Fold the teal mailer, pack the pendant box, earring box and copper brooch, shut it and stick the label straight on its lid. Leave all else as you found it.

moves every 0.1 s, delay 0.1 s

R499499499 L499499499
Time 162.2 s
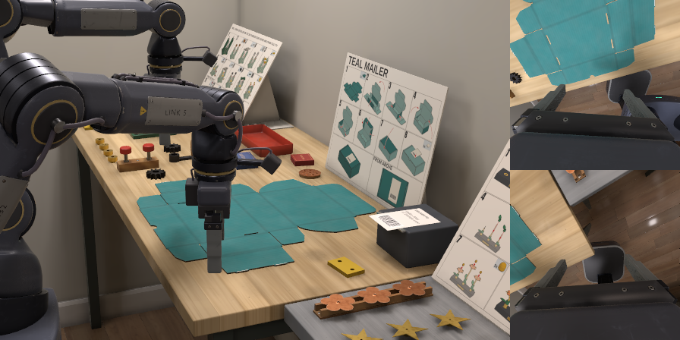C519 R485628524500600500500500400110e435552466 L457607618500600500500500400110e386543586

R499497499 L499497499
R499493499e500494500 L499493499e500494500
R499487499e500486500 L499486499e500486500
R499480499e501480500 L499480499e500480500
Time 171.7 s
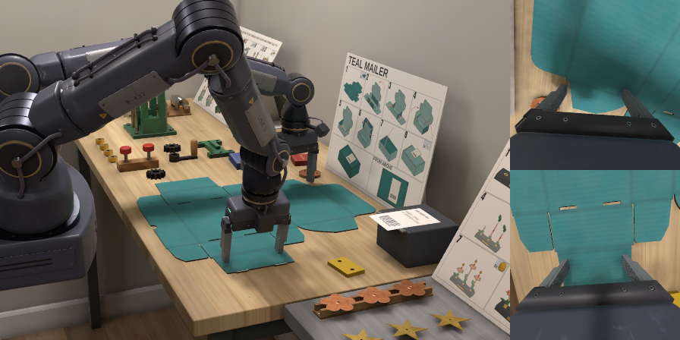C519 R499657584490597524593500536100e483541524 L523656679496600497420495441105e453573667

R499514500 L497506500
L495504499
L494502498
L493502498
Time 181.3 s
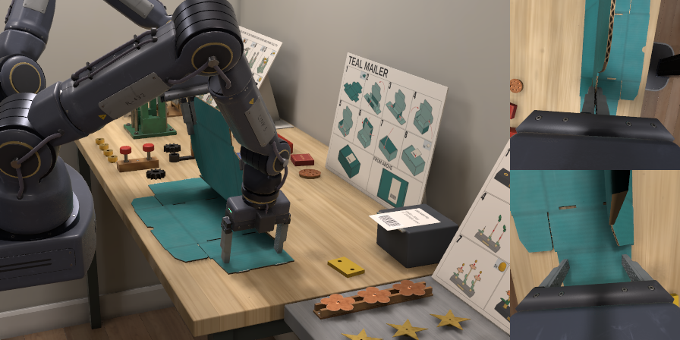C519 R499657584490597523592500540100e483542524 L467620664520595475409509460002e392518682

L511494504
L519491508498500506500
L526491511496500510500
L535492514495500513500
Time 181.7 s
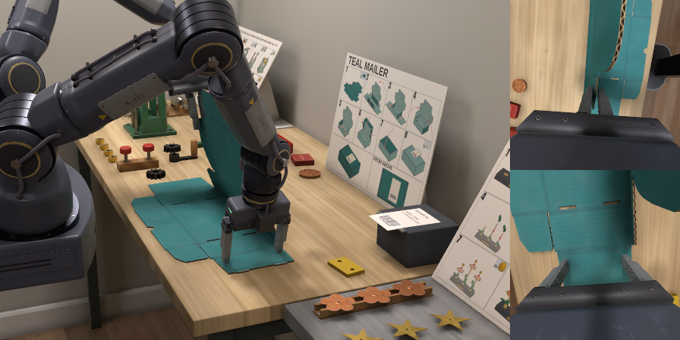C519 R499657584490597523592500540100e483542524 L473616667515595473408504460017e395519683

L537494516494500514500
L536496521493500515500
L530496527494500514500
L518495535495500512500
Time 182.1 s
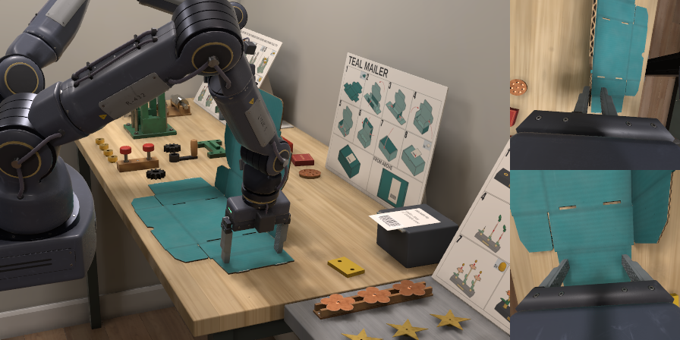C519 R499657584490597523592500540100e483542524 L488614675495593464410480461020e414532687

L506493539496500509500
L500495526498500505500
L499498509
hold
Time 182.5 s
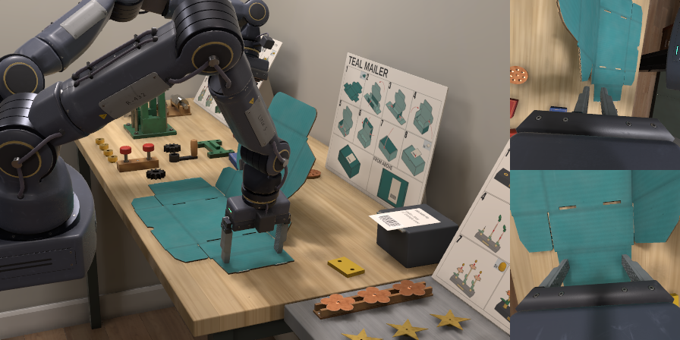C519 R499657584490597523592500540100e483542524 L491612688485590459413469462020e426545688

hold
hold
hold
L502500499
hold
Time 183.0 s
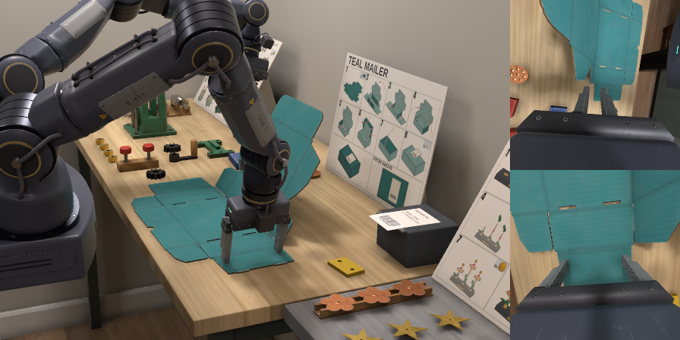C519 R499657584490597523592500540100e483542524 L491612688485590460413469462020e426545688

hold
hold
L497524510499494490480
L493547519498487480500
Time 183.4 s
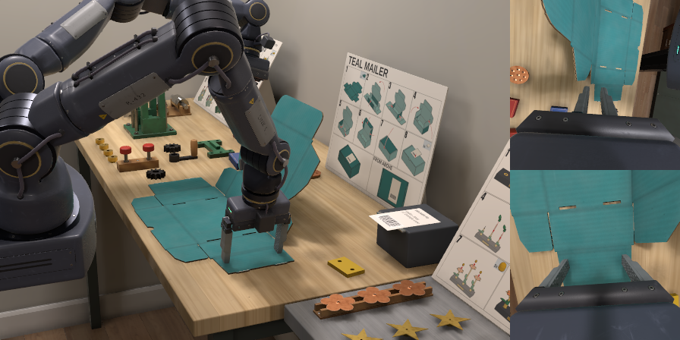C519 R499657584490597523592500540100e483542524 L491613688487591460413470461020e427546688

L492558518496485479500e456509534
L496559509494486483500e469522530
L502557494493490491500
L505552481493494499500
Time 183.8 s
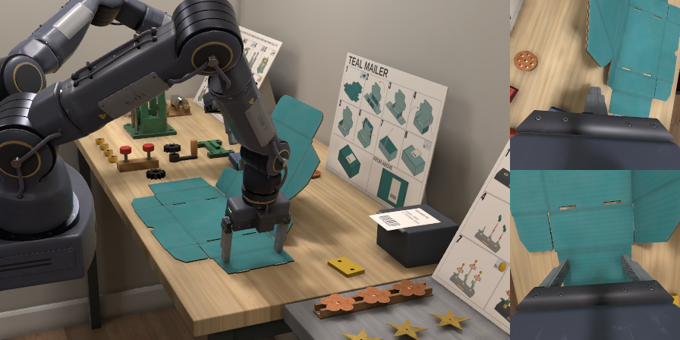C519 R499657584490597523592500540100e483542524 L489638694519587454417489445000e412550700

L505544470494498506500
L501534468495500508500
L489519474498494505500
L477506484501486499500
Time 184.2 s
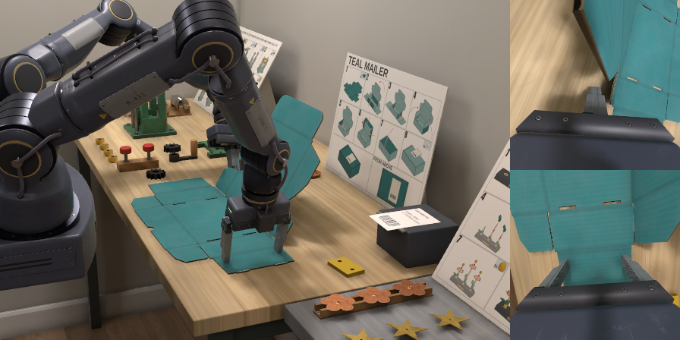C519 R499657584490597523592500540100e483542524 L490655682515584447420478444000e418561702

L471499488504484494500
L472497486506486491500
L476494482511487493500
L480492480514486497500
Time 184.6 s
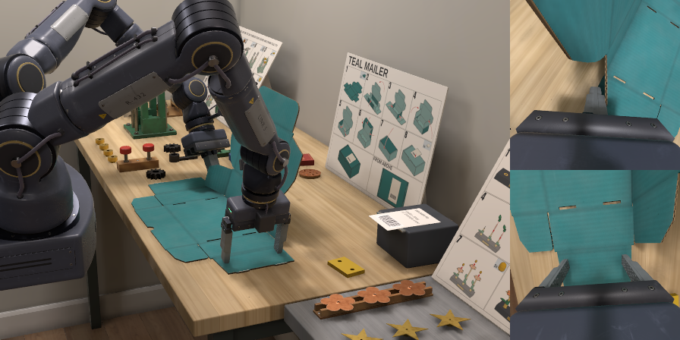C519 R499657585490597523592500540100e483542524 L478655676533585458433490426000e406551704

L489491479513483505500
L498492482509479511500e537458447
L503492483508476514500e541465440
L504495484507472518500e543474434
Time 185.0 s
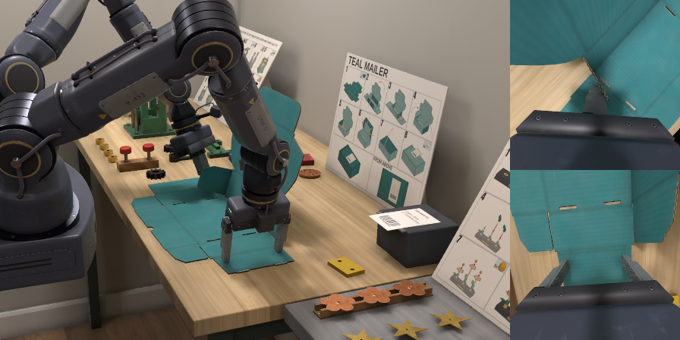C519 R499657585490597523592500540100e483542524 L475651668533593483457499410000e413532688

L506498484506470520500
L509501483504467521500
L511504483501465520500
L512507484499465514500
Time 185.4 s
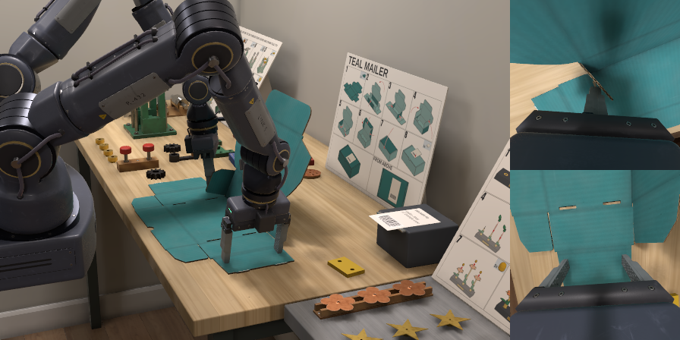C519 R499657585490597523592500540100e483542524 L477651661509600499502499400000e430525661

L513508486500467506500
L513507489500479501500
L513507492500491500500
L511506496
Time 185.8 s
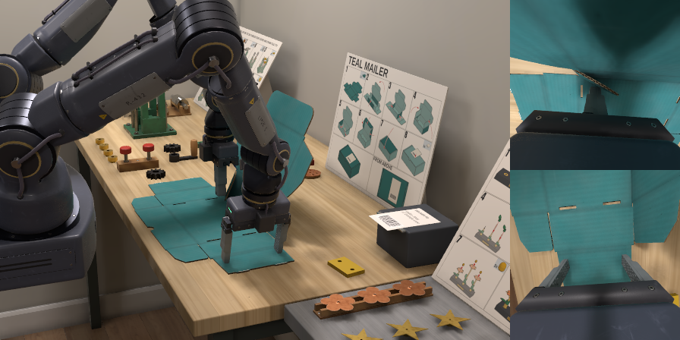C519 R499657585490597523592500539100e483542524 L482654656500600500540500408000e439530650

L508504498
L505502499
L501501500
L493497502500501500500
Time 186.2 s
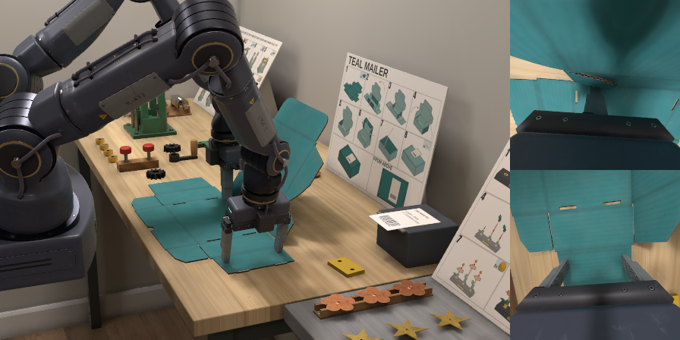C519 R499657585490597523592500539100e483542524 L485655655500600500540500408000e441532649

L485492505500504500500
L481489513501521495500
L479489520502541490500
L472493522501538489500
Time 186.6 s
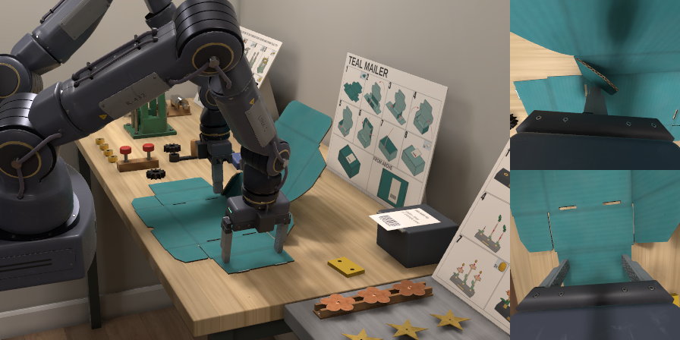C519 R499657585490597523592500539100e483542524 L479652659505600500520499402000e437528652

L464497520500523490500
L473500512500509493500
hold
hold
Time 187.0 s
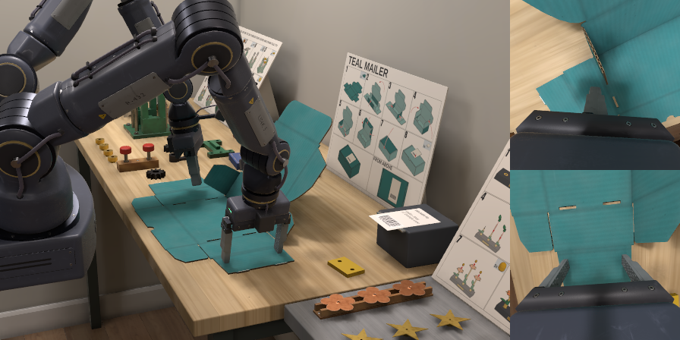C519 R499657585490597523592500539100e483542524 L467651666518598498489500401000e424522666

L501500500
hold
hold
R498514498501500500500 L489495479502509501540
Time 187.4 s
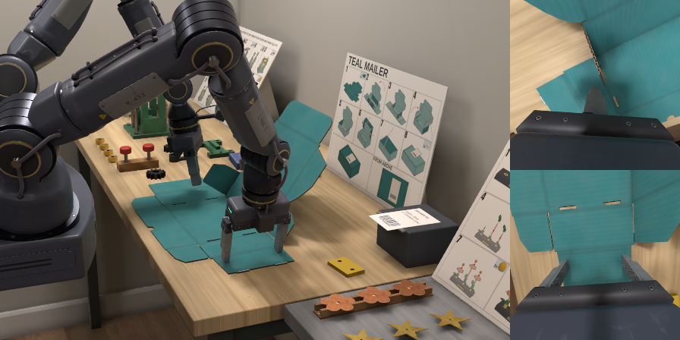C519 R499657585490597523592500539100e483542524 L467651666517598498489500401000e424522666

R496515498501498500500 L478490458504517501540
R496515497500497500500 L477490447504522501540
L482494447504525502540
L489498445505528504540
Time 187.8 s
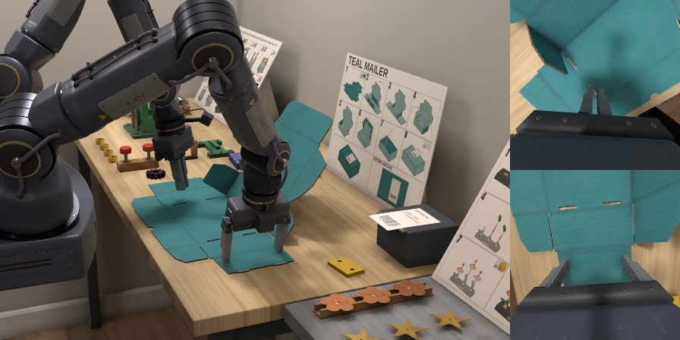C519 R499657585490597524592500540100e483542524 L460647649515599498463504407015e423517655

L496501443505530504540
L500503443504531504540
L501505444504531504529
L501507446504529504500
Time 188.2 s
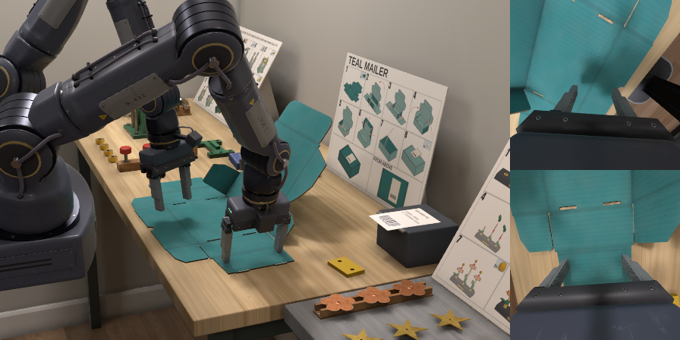C519 R499657585490597524592500540100e483542524 L458648625509600500426507433072e427516637

L503509450504526504500
L506515462502516502500
L508520474500507501500
L505514487
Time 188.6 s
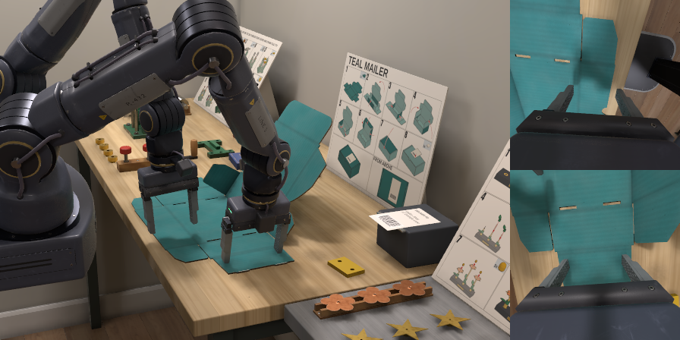C519 R499657585490597524592500540100e483542524 L460653606505600503409506459080e433521624

L502505496
hold
hold
hold
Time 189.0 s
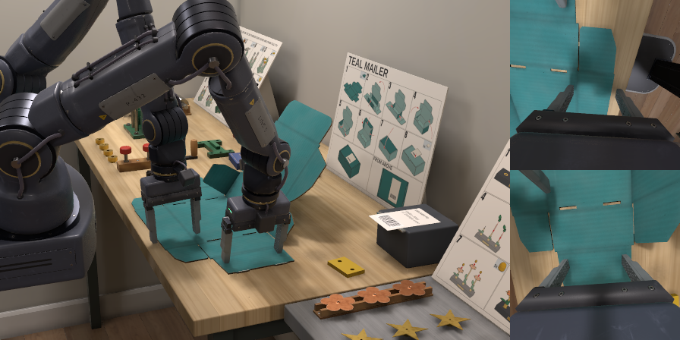C519 R499657585490597524592500540100e483542524 L461656604505600502409506460080e436524621

L501504501
L502508501
L504506502
L505503502
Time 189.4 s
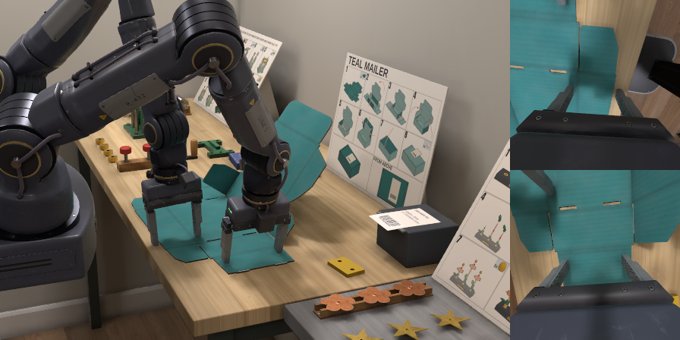C519 R499657585490597524592500540100e483542524 L461658604505600502409505460080e437526620

L506502503
L507502503
hold
L504501502
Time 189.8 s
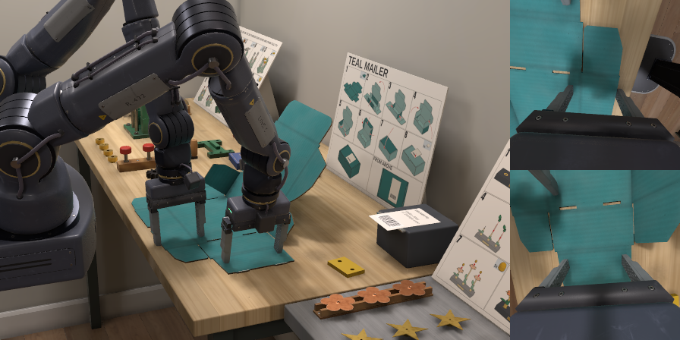C519 R499657585490597524592500540100e483542524 L463658605504600502408504460081e439527623

L504500502501500498500
L504498502
L505496502
L505493502
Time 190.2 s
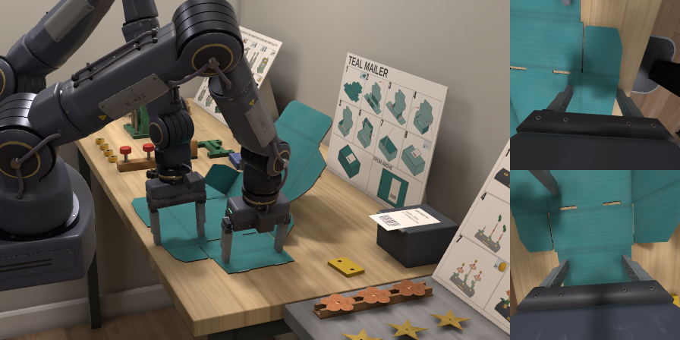C519 R499657585490597524592500540100e483542524 L463658605504600502408504460081e439527623

L505492502
L506491503
L507490503
L507489503500500498500
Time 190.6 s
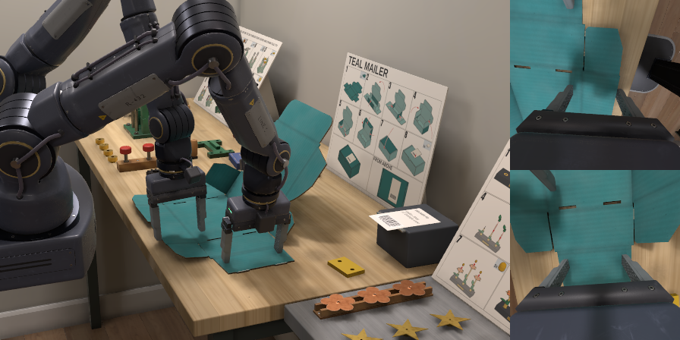C519 R499657585490597524592500539100e483542524 L463654605504600502408504460082e437525624

L508489503499500497500
L508490503498500497500
L503498501500500498500
L497507498502500499500
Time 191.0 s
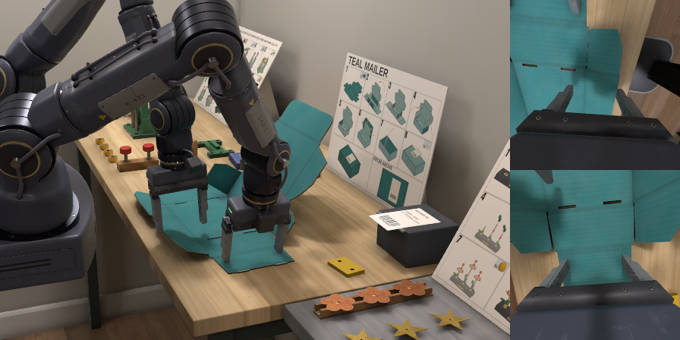C519 R499657585490597524592500539100e483542524 L464651605505600500408505460082e435522628

L492515496
L491518495501500500500
L495513498
L502507501
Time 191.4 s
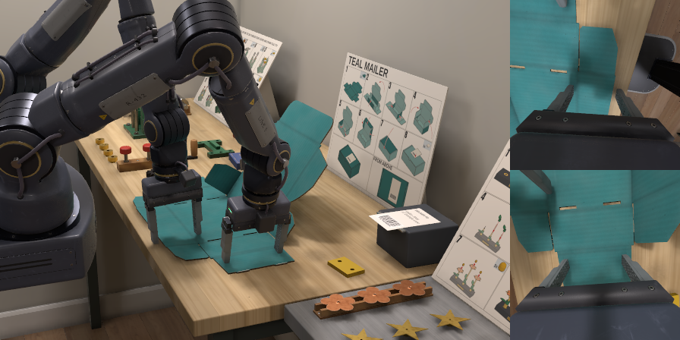C519 R499657585490597524592500539100e483542524 L461657604505600502408505460080e437525621

L506503503
L509502504
L508499504
L505496503
